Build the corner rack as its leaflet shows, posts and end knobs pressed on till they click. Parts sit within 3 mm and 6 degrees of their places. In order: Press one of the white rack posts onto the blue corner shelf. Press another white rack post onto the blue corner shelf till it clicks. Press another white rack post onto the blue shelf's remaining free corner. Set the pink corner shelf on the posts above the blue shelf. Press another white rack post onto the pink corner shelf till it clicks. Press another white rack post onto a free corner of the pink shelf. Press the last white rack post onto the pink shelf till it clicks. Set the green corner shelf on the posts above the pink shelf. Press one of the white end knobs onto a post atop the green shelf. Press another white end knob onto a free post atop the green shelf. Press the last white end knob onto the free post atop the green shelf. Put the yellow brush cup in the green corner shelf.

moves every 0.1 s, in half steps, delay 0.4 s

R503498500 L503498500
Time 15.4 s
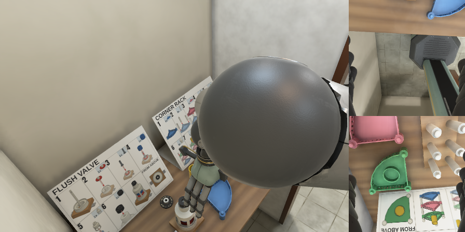C540 R569677436501600500429501430126t500425645i523574647m500574647r477574647e642649393 L509650342500600501572500570126t500576645i523426647m500426647r477426647e516532283

hold
L501496498500498500500
L497494495502496501500
L492492491502494501500
L489492488502492501500
L484490484502490501500
L481486482502488501500e506494484
L478486479502484501500e507494480
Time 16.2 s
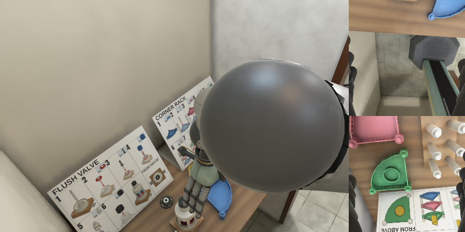C540 R569677436501600500429501430126t500425645i523574647m500574647r477574647e642649393 L507649341500600501570499572126t500576645i523426647m500426647r477426647e516532281

L477484478504482501500e508498472
L476484472504482501500e507500467
L475484468504480501500e508502465
L474486465504476498500e508506465
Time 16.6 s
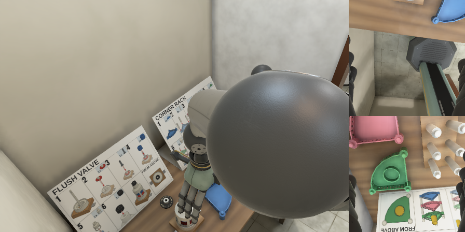C540 R569677436501600500429501430126t500425645i523574647m500574647r477574647e642649393 L503647337499600503562499578126t500576645i523426647m500426647r477426647e517531275

L474486465505474497500e511508459
L477486465507474498500e510512457
L480490465508474496500e511516452
L483492465509474495500e512518455
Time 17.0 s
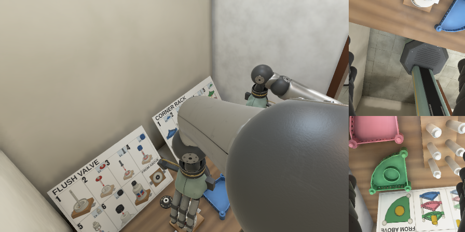C540 R569677436501600500429501430126t500425645i523574647m500574647r477574647e642649393 L496644330499600506549495587126t500576645i523426647m500426647r477426647e520532266

L486496464511472493500e513524453
L490500468511472491500e512530455
L495504472512472489500e510536457
L498508477513472488500
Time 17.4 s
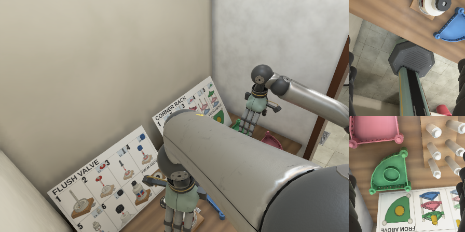C540 R569677436501600500429501430126t500425645i523574647m500574647r477574647e642649393 L491642323500599513530488594126t500576645i523426647m500426647r477426647e523535255

L504514483513472485500
L509518489514474483500e506552468
L513520500515476482500e504560470
L518522510517478480500e502564476
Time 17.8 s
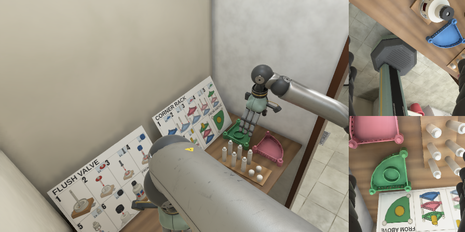C540 R569677436501600500429501430126t500425645i523574647m500574647r477574647e642648393 L489644317505597523508477597126t500576645i523426647m500426647r477426647e526543244

L523524519515482479500e497566485
L527524530515484479500e495572493
L531526541515486476500e492578501
L533522551515488476500e488572508
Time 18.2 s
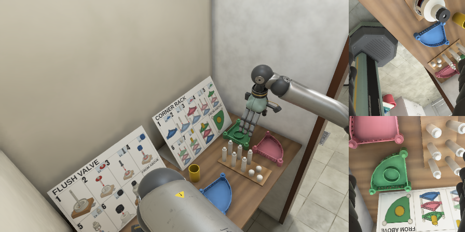C540 R569677436501600500429501430126t500425645i523574647m500574647r477574647e642649393 L491648317513592536486466593126t500576645i523426647m500426647r477426647e528555237

L538520561515492476500e486572514
L541514569513496475500e485570527
L545508580512498476500e475566539
L547506584509502476500e474560549
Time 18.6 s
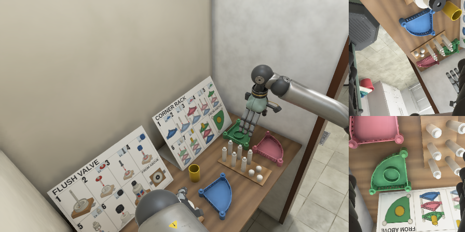C540 R569677436501600500429501430126t500425645i523574647m500574647r477574647e642649393 L497654326525584548469460586126t500576645i523426647m500426647r477426647e526570236

L549500585509506476500e474554556
L550492589508508478500e469540565
L550486586504510483500e471530569
L553480586502512486500e471524575
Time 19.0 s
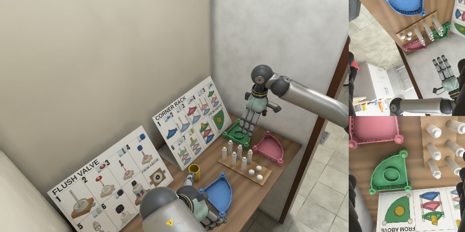C540 R569677436501600500429501430126t500425645i523574647m500574647r477574647e642649393 L506657343539573556460459582126t500576645i523426647m500426647r477426647e522584244

L556478583499514486500e470514582
L551474579496516489500e471502588
L548472574495516493500e472486586
L546470567493516496500e476478587
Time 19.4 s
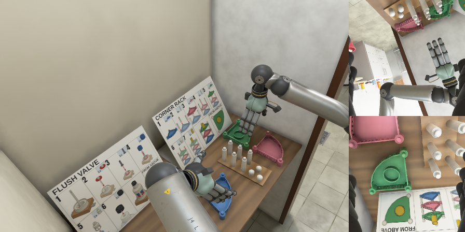C540 R569677436501600500429501430126t500425645i523574647m500574647r477574647e642648393 L517654363553564555461461583126t500576645i523426647m500426647r477426647e515591258

L544466560491516498500e479468587
L540466555490516502500e485462586
L534466547488514505500e489452582
L528466542487512510500e494446579
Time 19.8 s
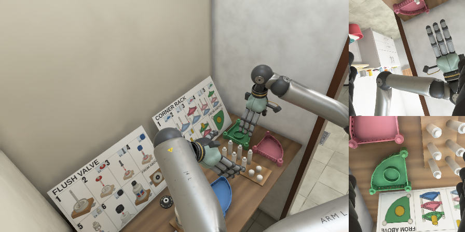C540 R569677436501600500429501430126t500425645i523574647m500574647r477574647e642649393 L527648379564563545469467589126t500576645i523426647m500426647r477426647e509589277

L520466538485512511500e500442581
L514464533486510514500e504434574
L507464526483508517500e510430571
L500462521485506518500e516428565
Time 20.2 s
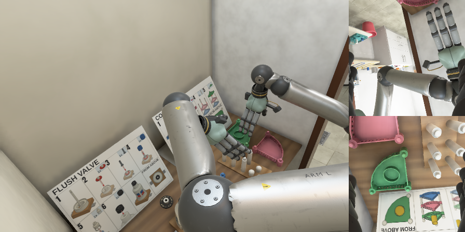C540 R569677436501600500429501430126t500425645i523574647m500574647r477574647e643648393 L534642390566568532480475595126t500576645i523426647m500426647r477426647e506578294

L497462519485504521500e519424558
L491462514485502521500e523426551
L485458511486500522500e528428547
L481456510488498524500e532428545
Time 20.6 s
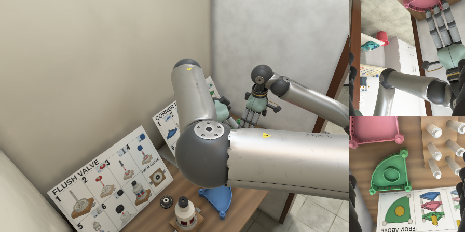C540 R569677436501600500429501430126t500425645i523574647m500574647r477574647e642648393 L535634396559579519489485598126t500576645i523426647m500426647r477426647e508563308

L477456509488496524500e535430540
L475454505489494522500e536436535
L475454502489494522500e538440529
L473452501491494524500e539442528
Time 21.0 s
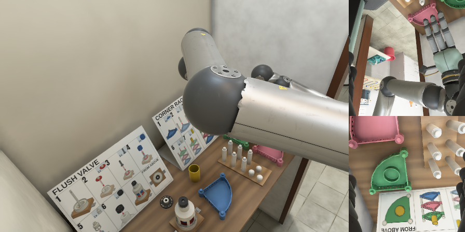C540 R569677436501600500429501430126t500425645i523574647m500574647r477574647e642649393 L531626399545589510491494599126t500576645i523426647m500426647r477426647e513547317

L474452499492492522500e539446522
L474452499493492520500e537452518
L476454498495492519500e537456515
L477454496496492517500e535460514
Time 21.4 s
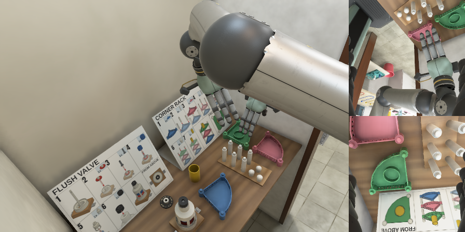C540 R569677436501600500429501430126t500425645i523574647m500574647r477574647e642649393 L524616400529596504486500599126t500576645i523426647m500426647r477426647e521533323

L480458496496492517500e532468514
L483462496497494516500e529472512
L485464496497494513500e526476509
L488468495498494512500e524480509
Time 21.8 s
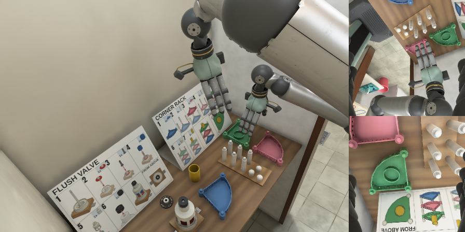C540 R569677436501600500429501430126t500425645i523574647m500574647r477574647e642649393 L518606399515599502480501598126t500576645i523426647m500426647r477426647e529522325

L491474495498494509500e519486508
L494480495499496507500e516490509
L495486496e512492507
L500490497500498503500e506498508
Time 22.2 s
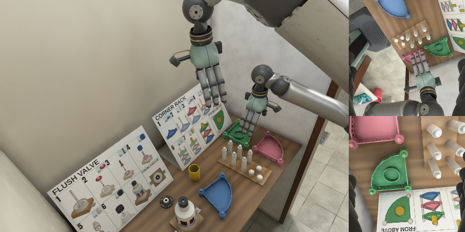C540 R569677436501600500429501430126t500425645i523574647m500574647r477574647e642649393 L513598399504600500475501597126t500576645i523426647m500426647r477426647e534516325

L501494498
hold
hold
hold
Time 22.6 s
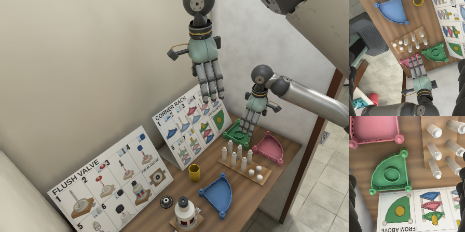C540 R569677436501600500429501430126t500425645i523574647m500574647r477574647e642649393 L512595398501600500473500596126t500576645i523426647m500426647r477426647e537514326

hold
L505498497
L507498498
hold
L504498498
hold
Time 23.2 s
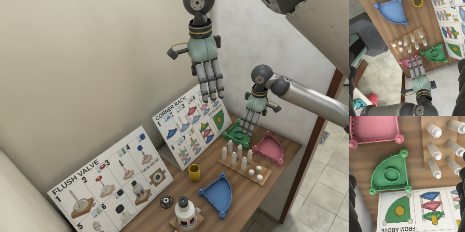C540 R569677436501600500429501430126t500425645i523574647m500574647r477574647e642649393 L512595398501600500472500596126t500576645i523426647m500426647r477426647e536514325

hold
Ri500501500r500501500
Ri500507497r500507497
Ri500516492r500516492
Ri500518490r500518490
Ri500520487r500520487
Ri500514490r500514490
Ri500510492r500510492
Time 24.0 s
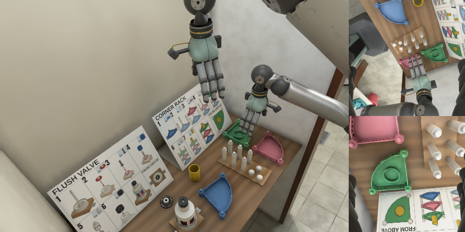C540 R569677436501600500429501430126t500425645i523577645m500574647r477577645e642649393 L512595398501600500472500596126t500576645i523426647m500426647r477426647e537514325

hold
hold
B500501500
B501507498
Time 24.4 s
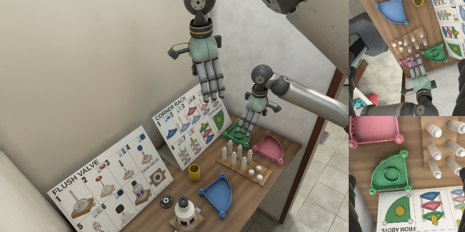C540 R569677436501600500429501430126t500424645i523599632m500574647r477599632e642649393 L512595398501600500472500596126t500576645i523426647m500426647r477426647e537514325

B502516495
B503527491
B504537488
R494498492 B506545486
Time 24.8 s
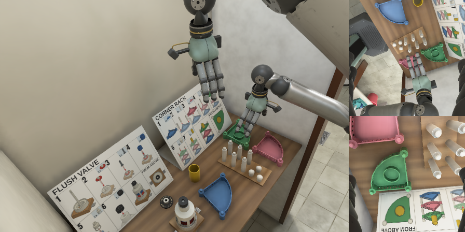C540 R569677436501600500429500430126t500424645i523602629m500574647r477602629e642649393 L512595398500600500472500596126t500576645i523426647m500426647r477426647e536514325

L495500491 B507551484
B507556483
B508561481
B508562480
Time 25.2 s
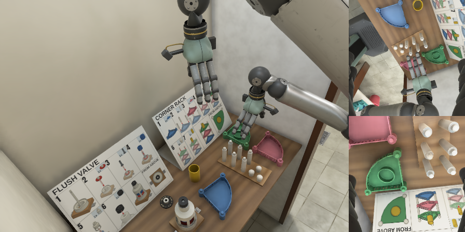C540 R562677430501600500426500432126t500424645i523602629m500574647r477602629e632649384 L504594395500600500475500597126t500576645i523426647m500426647r477426647e524514319

B508563480
B508561481
B508558482
B507553483
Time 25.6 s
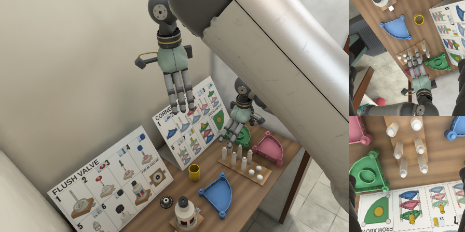C540 R547677420501600500423500436126t500424645i523602629m500574647r477602629e614649369 L487595387500600500481500598126t500576645i523426647m500426647r477426647e502514311

B506547485
B505540487
B504531490
B502522493
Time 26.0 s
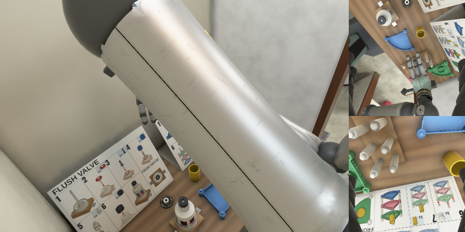C540 R531677409501600500419501441126t500424645i523602629m500574647r477602629e596649355 L469595380501600500486500599126t500576645i523426647m500426647r477426647e481514304

B501511496
hold
hold
hold
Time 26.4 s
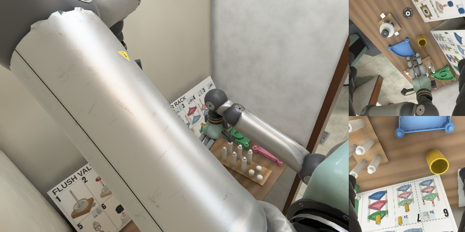C540 R521677404501600500417501444126t500424645i523602629m500574647r477602629e585649348 L458595376501600500490500600126t500576645i523426647m500426647r477426647e469514301

hold
hold
hold
hold
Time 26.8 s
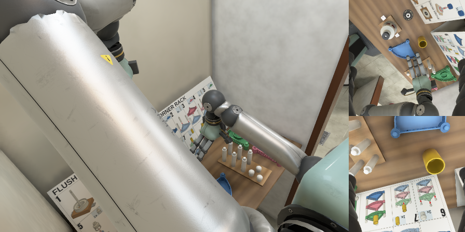C540 R521677404501600500417500444126t500424645i523602629m500574647r477602629e585649348 L459594377500600500491500600126t500576645i523426647m500426647r477426647e469514301

hold
hold
hold
R499496502502500501500
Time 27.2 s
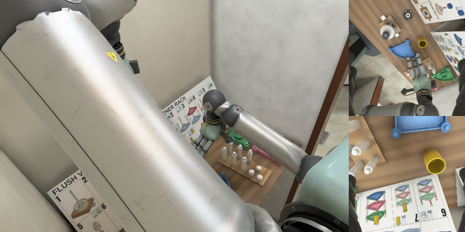C540 R520677403501600500417501444126t500424645i523602629m500574647r477602629e585649348 L457595376501600500490500600126t500576645i523426647m500426647r477426647e468514300

R494490508507500501500
R486482517514502502500
R477474525522504505500
R467464530529504509500
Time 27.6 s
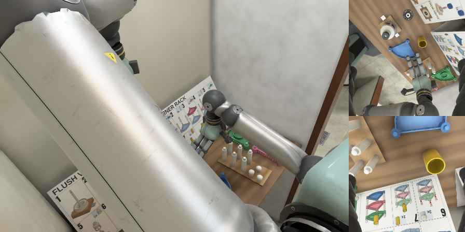C540 R521677403501600500417500444126t500424645i523602629m500574647r477602629e585649348 L458595377500600500490500600126t500576645i523426647m500426647r477426647e468514300

R462456533534502510500
R456450534538502514500
R449446533541500516500
R447450526541498519500
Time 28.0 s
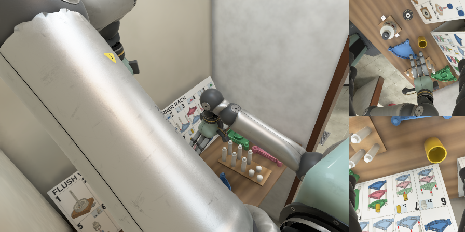C540 R516673408498599513416505446126t500424645i523602629m500574647r477602629e587647353 L458595376501600500490500600126t500576645i523426647m500426647r477426647e468514300

R445450516540496523500
R447456507539492525500
R450468500536490525500
R458484491531486526500
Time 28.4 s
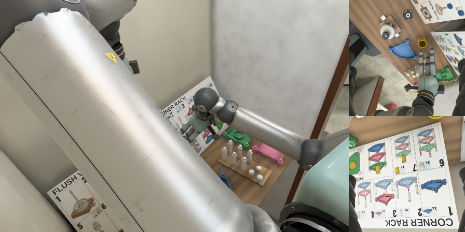C540 R505662416489591541414512450126t500424645i523602629m500574647r477602629e591643365 L458595376500600500490500600126t500576645i523426647m500426647r477426647e468514300

R468502486523482525500e539462553
R477520481515480523500e540460549
R485534477509478521500e537458546
R495548478503476515500e536456544
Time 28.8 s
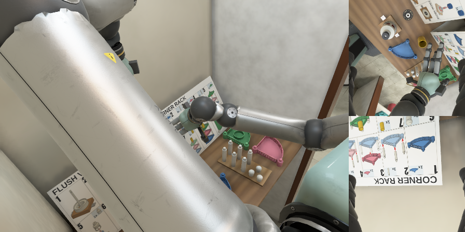C540 R493654418470571563415511448126t500424645i523602629m500574647r477602629e598635380 L458595376500600500490500600126t500576645i523426647m500426647r477426647e468514300

R508558481497478510500e534460537
R521566484492480506500e535460532
R534570487489482504500e537462528
R542564491486486501500e533464523
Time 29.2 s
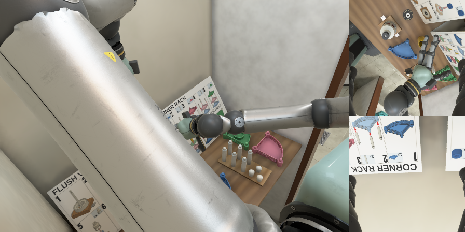C540 R487659414450558565423504437126t500424645i523602629m500574647r477602629e607624391 L458595376500600500490500600126t500576645i523426647m500426647r477426647e468514300

R548560493486488498500e529468519
R546550495487492497500e524472515
R542542496487496497500e517478511
R531530497490498497500e511482509
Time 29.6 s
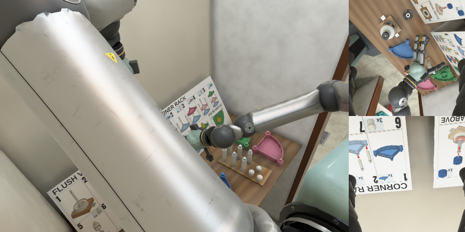C540 R493674411439559553432496427126t500424645i523602629m500574647r477602629e615615398 L458595377500600500490500600126t500576645i523426647m500426647r477426647e468514300

R520518498494498498500e506490505
R511508499
hold
hold
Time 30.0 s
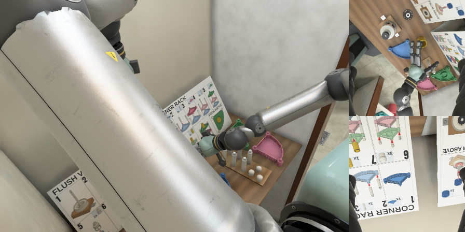C540 R502685411438565544435490424126t500424645i523602629m500574647r477602629e619610400 L458595377500600500490500600126t500576645i523426647m500426647r477426647e468514300

hold
hold
R500498497
R500496494
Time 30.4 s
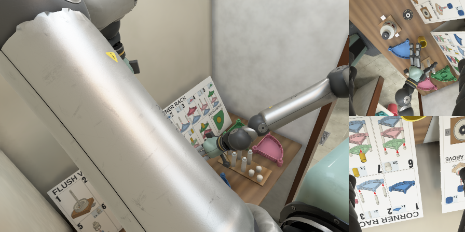C540 R504687411438566542436489424126t500424645i523602629m500574647r477602629e620610401 L458595377500600500490500600126t500576645i523426647m500426647r477426647e468514300

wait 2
R501498498
hold
R503498500t500502500m500499500
R508500499498498499500t500505500m500495500
R517502501t500508500m500492500
R527504505495494493500t500510500m500490500
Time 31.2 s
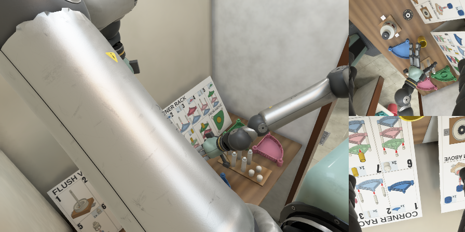C540 R504687410438566542436489424126t500424645i523602629m500574647r477602629e620610401 L458595377500600500490500600126t500576645i523426647m500426647r477426647e468514300

R537506505492488488500t500510500m500490500
R536504507490484484500t500509500m500489500
R532504506490484481500t500507499m500489499
R529502506490484481500t500506499m500489499
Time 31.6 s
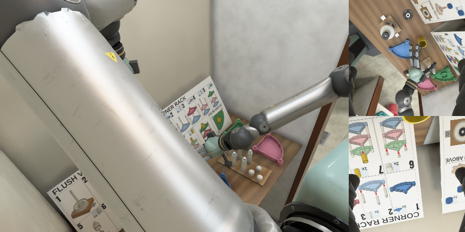C540 R507688411439569539438489423116t500432645i523602629m500565647r477602629e623609401 L458595377500600500490500600126t500576645i523426647m500426647r477426647e468514300

R529504506491484482500t500506500m500490500
R529504506491484482500t500507500m500489500
R530504504491482479500t500508500m500489500
R530504504491482479500t500509500m500488500
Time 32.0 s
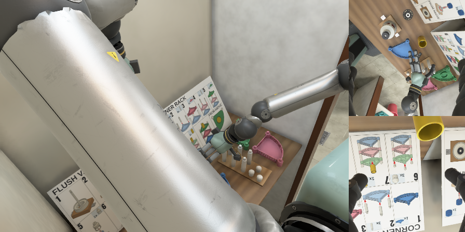C540 R515689412445579527446491416093t500442645i523602629m500552646r477602629e626603403 L458595377500600500490500600126t500576645i523426647m500426647r477426647e468514300

R529504503493484481500t500509500m500488500e478476510
R529504506495484481500t500509500m500488500
R527504505495484481500t500509500m500489500
R529506503495484481500t500509500m500495500
